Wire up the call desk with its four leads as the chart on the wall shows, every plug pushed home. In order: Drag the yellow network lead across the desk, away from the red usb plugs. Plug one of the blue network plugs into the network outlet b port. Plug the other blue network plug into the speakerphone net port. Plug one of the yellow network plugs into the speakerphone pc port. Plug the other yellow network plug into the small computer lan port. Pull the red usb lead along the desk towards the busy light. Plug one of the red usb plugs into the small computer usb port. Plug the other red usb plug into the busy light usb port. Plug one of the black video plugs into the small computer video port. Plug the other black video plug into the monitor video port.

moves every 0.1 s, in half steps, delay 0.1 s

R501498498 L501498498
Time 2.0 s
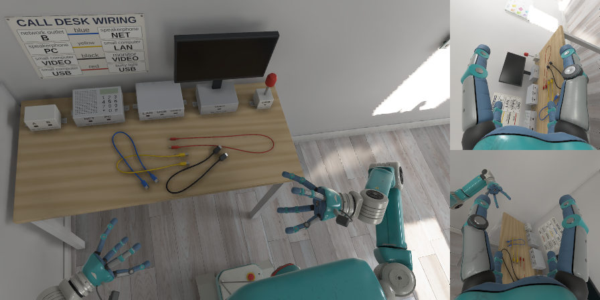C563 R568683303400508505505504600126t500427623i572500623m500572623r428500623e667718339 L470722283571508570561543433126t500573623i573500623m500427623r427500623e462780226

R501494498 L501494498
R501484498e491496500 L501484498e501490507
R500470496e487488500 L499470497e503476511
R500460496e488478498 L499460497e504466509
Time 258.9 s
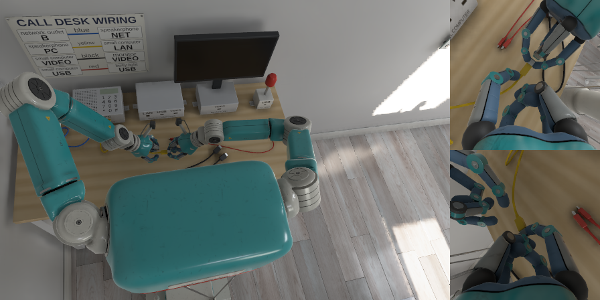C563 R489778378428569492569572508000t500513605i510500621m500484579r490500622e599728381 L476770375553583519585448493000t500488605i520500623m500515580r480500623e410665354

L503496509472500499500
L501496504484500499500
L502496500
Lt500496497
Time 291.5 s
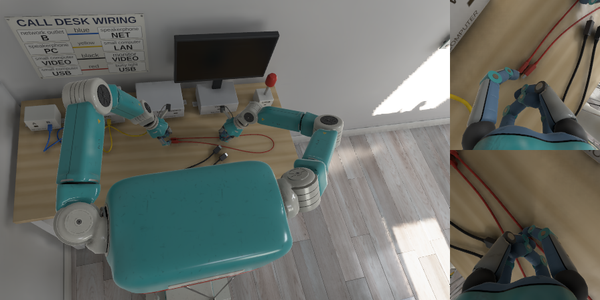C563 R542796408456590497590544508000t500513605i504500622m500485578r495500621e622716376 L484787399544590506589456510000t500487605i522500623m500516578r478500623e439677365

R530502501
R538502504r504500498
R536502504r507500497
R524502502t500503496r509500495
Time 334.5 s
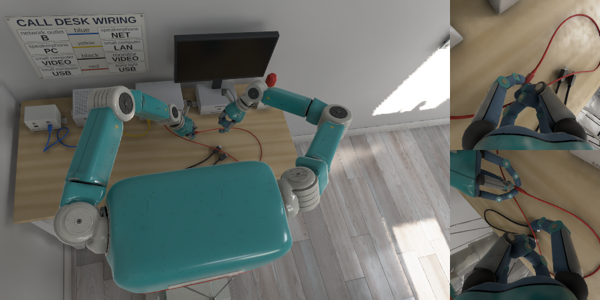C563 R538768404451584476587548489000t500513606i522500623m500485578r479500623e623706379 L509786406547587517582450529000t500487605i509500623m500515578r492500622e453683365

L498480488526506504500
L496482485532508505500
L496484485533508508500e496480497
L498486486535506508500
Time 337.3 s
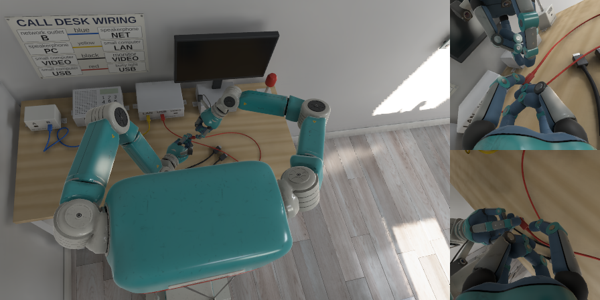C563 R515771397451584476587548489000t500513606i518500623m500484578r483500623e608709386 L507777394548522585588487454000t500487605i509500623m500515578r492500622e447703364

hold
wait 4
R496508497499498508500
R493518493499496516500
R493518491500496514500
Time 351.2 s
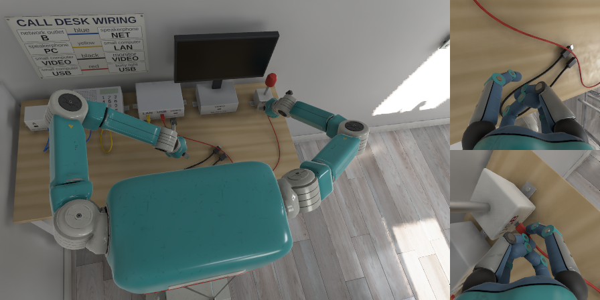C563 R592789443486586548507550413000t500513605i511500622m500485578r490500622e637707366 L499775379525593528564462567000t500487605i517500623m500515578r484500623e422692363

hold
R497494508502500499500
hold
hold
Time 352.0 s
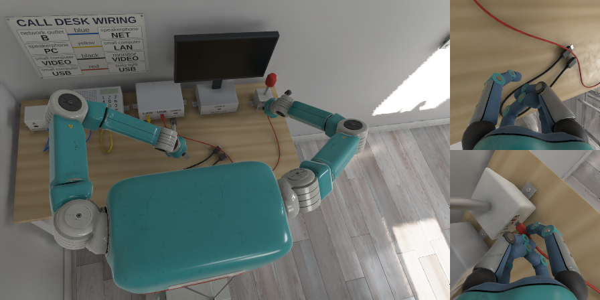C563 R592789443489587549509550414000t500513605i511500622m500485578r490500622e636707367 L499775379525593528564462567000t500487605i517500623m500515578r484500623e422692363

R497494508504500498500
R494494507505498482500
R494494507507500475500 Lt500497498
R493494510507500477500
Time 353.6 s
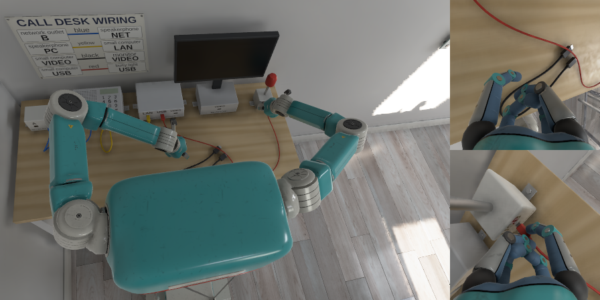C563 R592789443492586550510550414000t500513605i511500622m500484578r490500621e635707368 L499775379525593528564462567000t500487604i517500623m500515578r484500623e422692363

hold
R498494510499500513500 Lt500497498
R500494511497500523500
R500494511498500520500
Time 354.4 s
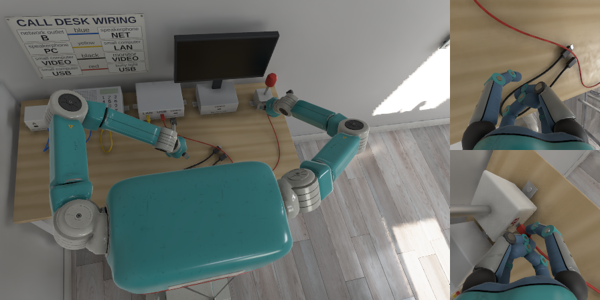C563 R592789444486587548507549413000t500513605i511500622m500485578r490500622e636706367 L499775379525593528564462567000t500487606i517500623m500515578r484500623e422692363

R493494510511500469500 Lt500497496
R496494511506500484500
R499494512502500504500
R500492511498500520500
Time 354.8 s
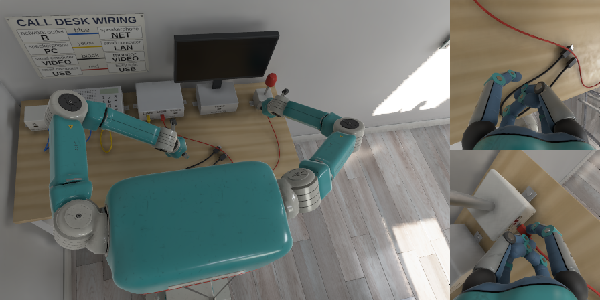C563 R592789444499586551515551415000t500513605i511500622m500485578r490500621e634708369 L499775379525593528564462567000t500487604i517500623m500515578r484500623e422692363

R502492510495500528500 Lt500497498
R501492513497500523500
hold
R498494510503500492500e491494510 Lt500497498
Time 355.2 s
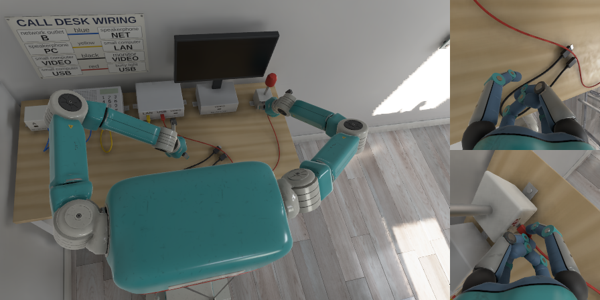C563 R592789444486586548507549413000t500513605i511500622m500485578r490500621e636707368 L499775379525593528564462567000t500487605i517500623m500515578r484500623e422692363

R495494509506500480500
hold
R498492510503500503500
hold
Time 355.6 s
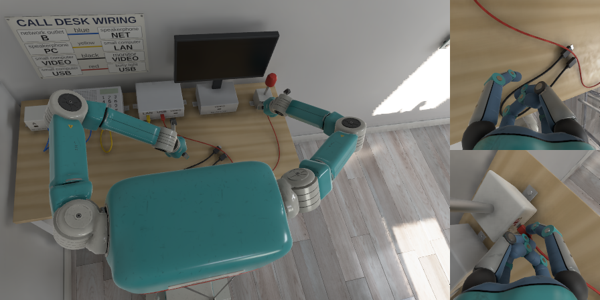C563 R592789444494586550511550414000t500513605i511500622m500485578r490500621e635706369 L499775379525593528564462567000t500487606i517500623m500515578r484500623e422692363

hold
R498494510 Lt500497496
Rt500504495
R500494509502500504500t500505490
R500494511499500513500t500505489
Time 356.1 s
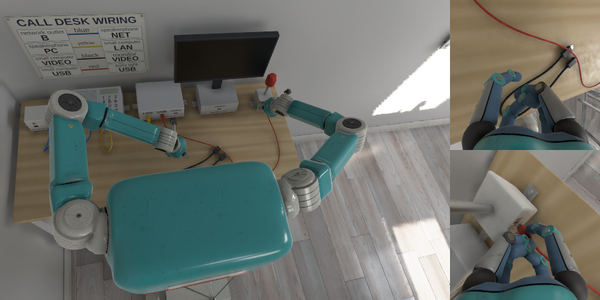C563 R592789444492586550510551414000t500513605i511500622m500485578r490500621e635706369 L499775379525593528564462567000t500487605i517500623m500515578r484500623e422692363

R500494511498500520500t500504494 Lt500497498
R500494511499500512500t500503500
R498494510502500495500t500502501
R495494509506500480500
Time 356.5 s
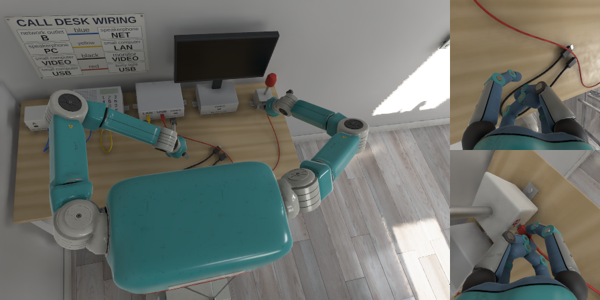C563 R592789444484586548506549413000t500513602i511500622m500484578r490500621e636706368 L499775379525593528564462567000t500487605i517500623m500515578r484500623e422692363

R495494509508500473500
R496494511508500479500
R496494511505500491500
R498494510500500509500 Lt500497497
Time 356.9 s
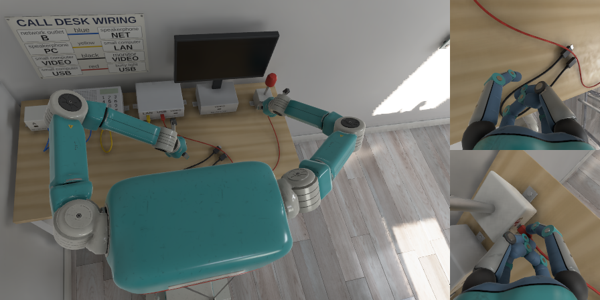C563 R592789444498586551514551415000t500513604i511500623m500485578r491500621e634707370 L499775379525593528564462567000t500487605i517500623m500516578r484500623e422692363

R500494511496498526500
R502494510496498530500 Lt500497497
R502494510498500525500
R498494510501500502500
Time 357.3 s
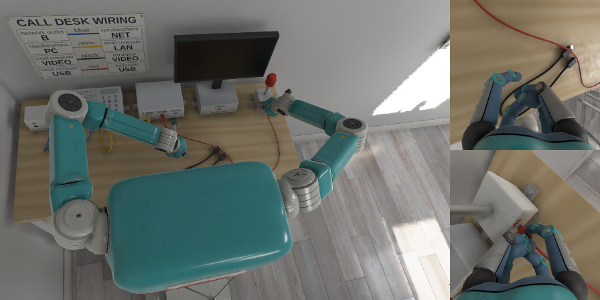C563 R592789445486586548508550413000t500513604i511500623m500485578r491500621e635706368 L499775379525593528564462567000t500487605i517500623m500515578r484500623e422692363

R495494509506500480500
R493494510510500467500e478504520
R493494510509500470500
R496494511505500491500
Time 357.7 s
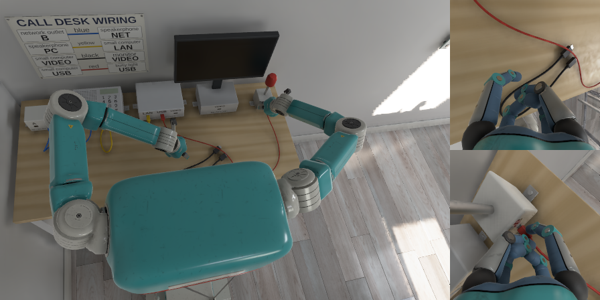C563 R592789445495586550513550415000t500513605i511500622m500484578r490500621e634707370 L499775379525593528564462567000t500487605i517500623m500515578r484500623e422692363

R500494509499500513500
R502492510495500528500
R502492510497500532500
hold
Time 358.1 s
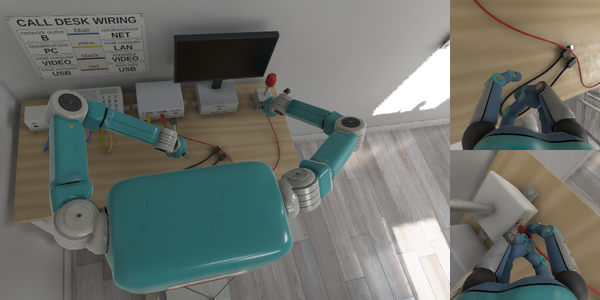C563 R592789445491587549510550414000t500513605i511500623m500485578r491500621e634706369 L499775379525593528564462567000t500487605i517500623m500516578r484500623e422692363

R498494510502500499500
R495496509504500483500
R495494509508500473500
R495494509507500477500 Lt500497497
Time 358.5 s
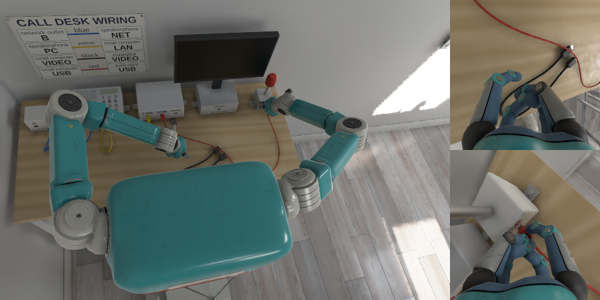C563 R592789445490587549509550414000t500513604i511500623m500485578r490500621e635706369 L499775379525593528564462567000t500487605i517500623m500515578r484500623e422692363

R495494509506500489500
R500494509501500508500
R501494508497500523500
R501492508 Lt500497498
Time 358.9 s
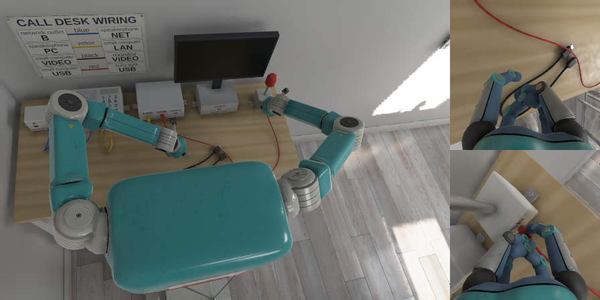C563 R592789445496586551513551415000t500513604i511500623m500484578r491500621e634707370 L499775379525593528564462567000t500487604i517500623m500515578r484500623e422692363

R500492509501500502500
hold
Rt500505494
Rt500507488
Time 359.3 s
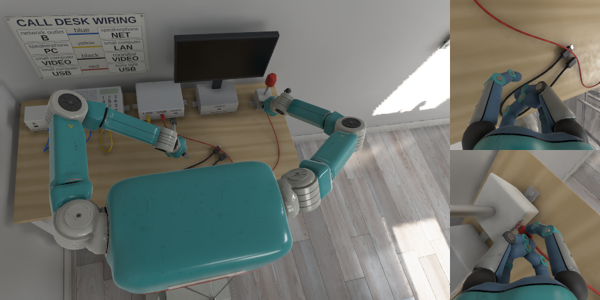C563 R592789445492587549510550414000t500513604i511500623m500484578r491500621e634706369 L499775379525593528564462567000t500487605i517500623m500516578r484500623e422692363

hold
R499494507t500504493
R500496504t500503499
R499496503t500502500 Lt500497496
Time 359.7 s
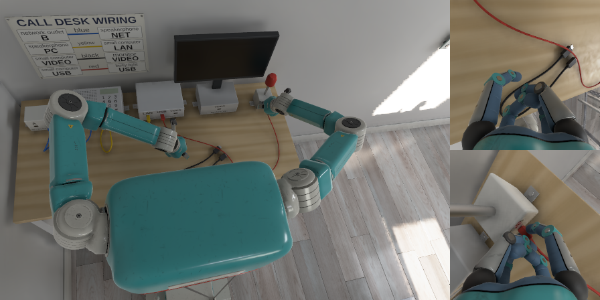C563 R592789445492586549510550414000t500514600i511500623m500485577r491500621e634706369 L499775379525593528564462567000t500487605i517500623m500515578r484500623e422692363

R499496503
hold
R499496503
Lt500497498
Rt500503499i497500497r504500496
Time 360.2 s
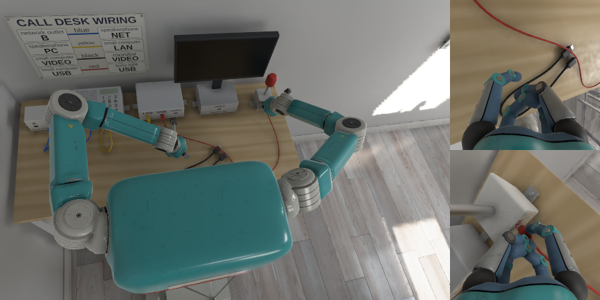C563 R592789445491586550510550414000t500513603i511500623m500484577r491500621e635706369 L499775379525593528564462567000t500487604i517500623m500515578r484500623e422692363

Ri511500499r489500499
Lt500497498
Rt500505495i511500499r489500499
Rt500507490i505500501r492500501
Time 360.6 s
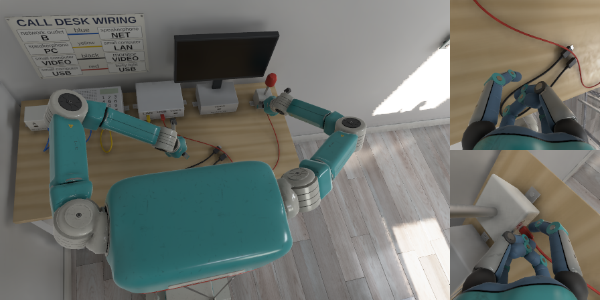C563 R592789446491586550510551414000t500513605i519500622m500484578r483500620e635706369 L499775379525593528564462567000t500487605i517500623m500515578r484500623e422692363

R501498497t500506489i499500501r498500501
Rt500504495i496500501r501500502
Rt500502498i496500501r503500502
Rt500502499r503500502 Lt500497496
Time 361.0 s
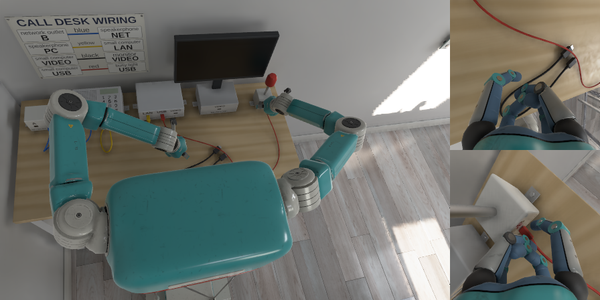C563 R592789446491586550510551414000t500514601i520500623m500485577r479500621e635707369 L499775379525593528564462567000t500487605i517500623m500515578r484500623e422692363

Rt500502499
Lt500497497
hold
Rt500503498
R501496497t500503499 Lt500497498
R502498490501496497500
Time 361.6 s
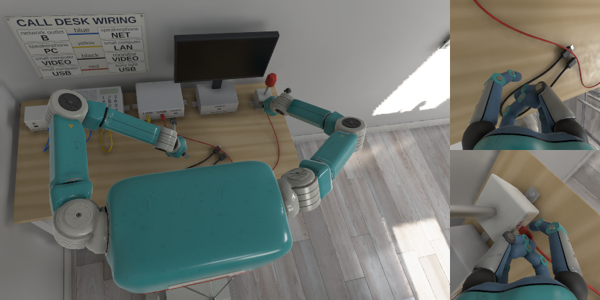C563 R592789445491586550510551414000t500513604i518500623m500484578r482500623e635707369 L499775379525593528564462567000t500487605i517500623m500515578r484500623e422692363

R505498482501492497500
R506498480499490498500t500504495
R506498484499492498500t500503496
R504498489499494498500
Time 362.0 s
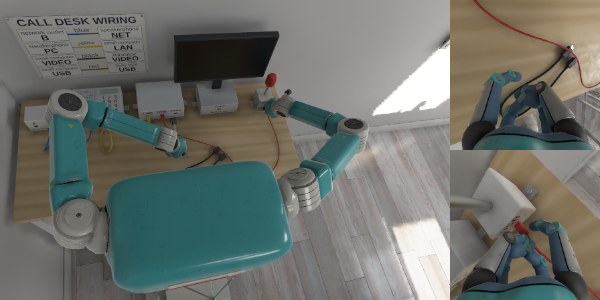C563 R592789443490586550515551415000t500513606i518500623m500484578r482500623e636706367 L499775379525593528564462567000t500487606i517500623m500516578r484500623e422692363

Re498492505
hold
Lt500497496
Ri491500500r509500500
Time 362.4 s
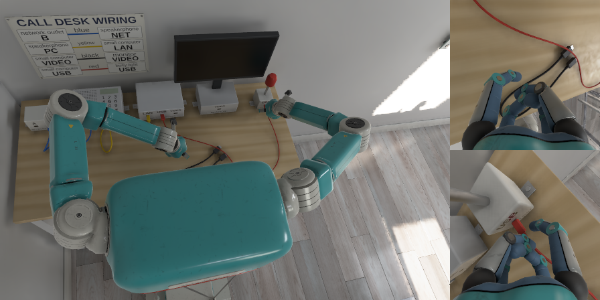C563 R593789442490587549518550415000t500513605i518500623m500485578r482500623e637704367 L499775379525593528564462567000t500487606i517500623m500515578r484500623e422692363

Ri486500497r513500498
Rt500503498i486500497r514500497
Ri489500497r513500496 Lt500497498
Ri485500494r516500493
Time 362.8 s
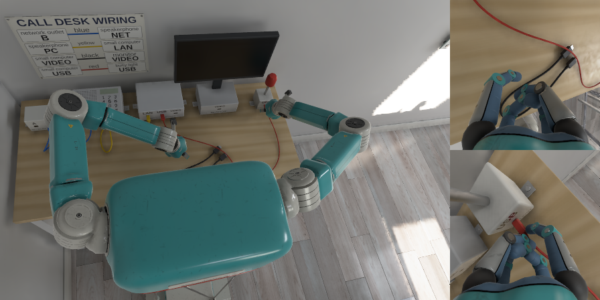C563 R593789441490587549517550415000t500513605i510500623m500485578r489500623e637704367 L499775379525593528564462567000t500487604i517500623m500515578r484500623e422692363

Ri483500491r516500492
Ri485500492r513500493 Lt500497498
Ri486499493r513499494
Ri486499493r513499494
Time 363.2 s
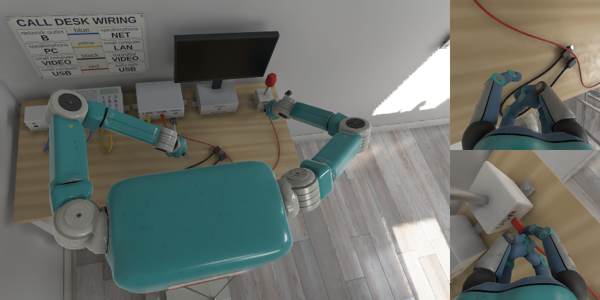C563 R593789441490587549517550415000t500513606i507500623m500485578r492500623e637704367 L499775379525593528564462567000t500487605i517500623m500515578r484500623e422692363

Ri487499493r513499494
hold
hold
R497494508502502499500 Lt500497496
R495492513
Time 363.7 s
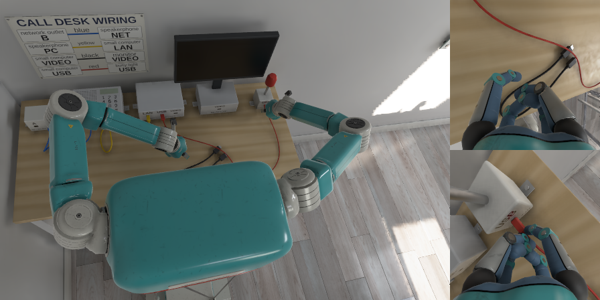C563 R593789441490587549518550415000t500513605i507500624m500485578r492500624e637704367 L499775379525593528564462567000t500487606i517500623m500515578r484500623e422692363

R494490516
R494490520
Lt500497498
L499498503
